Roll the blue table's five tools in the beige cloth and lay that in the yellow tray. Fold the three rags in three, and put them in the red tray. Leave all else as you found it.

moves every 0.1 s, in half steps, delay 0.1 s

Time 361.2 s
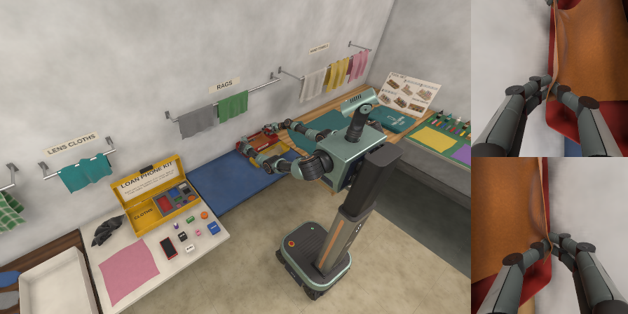C544 R551803643422552535466418545000t500494646i512505647m488505648e645757560 L513803614507547588534582454000t500509646i512496648m488498647e551756498

hold
hold
hold
hold
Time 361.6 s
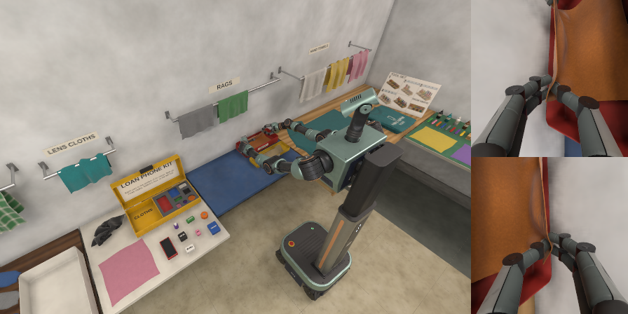C544 R551803643422552535466418545000t500494646i512505647m488505648e644756560 L513803614507547588534582454000t500509646i512496648m488498647e551756498

hold
R503498495498502500500 L503498497
R504502493 L505504495498500499500
R506508490496502499500 L506508492
R508514490493500496500 L508512490495500497500
R509514487492500494500 L509514487493500496500
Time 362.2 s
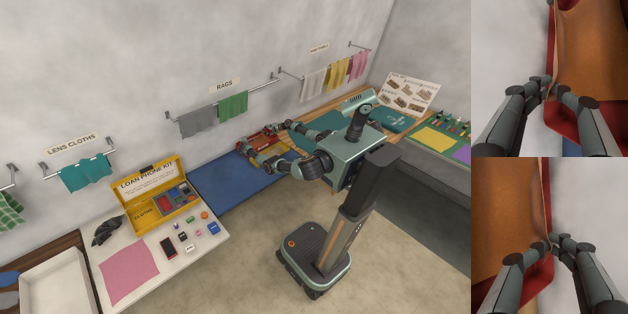C544 R552805642423554534465420548000t500494646i512505647m488505648e645757560 L513805614507549587535580452000t500509646i512496648m488498647e551756498

R511508485490500494500 L511510485490500492500
R512506481490500492500 L514506482490500492500
R514500482487500491500 L516502480487500491500
R517502477487500491500 L517502477487500491500
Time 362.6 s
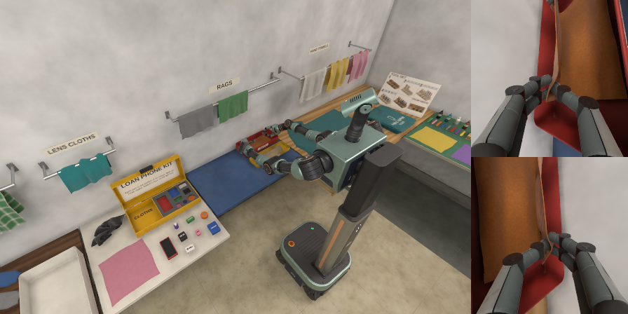C544 R554807639426561529461426554000t500494646i512505647m488505648e645758559 L516808611510555583540574446000t500509646i512496648m488498647e552758496

R517500477487500491500 L515496478487500491500
R517498477487500491500 L517498477487500491500
R516490480488500493500 L517490477487500491500
R517488477488500493500 L519490477488500493500
